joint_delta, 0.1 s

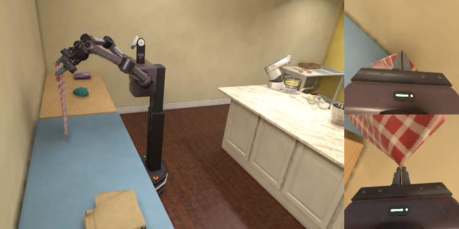R joints 136 22 -111 79 -66 -1 13, 690 -108 1352, 79 1 -61, 43 71 56, 3. L joints 134 37 -107 83 -67 -4 1, 689 208 1352, 79 0 -61, 44 -71 56, 2. Torso joints 778. Base. Camera 615 1943 1846, -38 -82 -42, -92 38 8

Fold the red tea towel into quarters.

R500500500500499500500502 L500501500501500499500498 B500500500
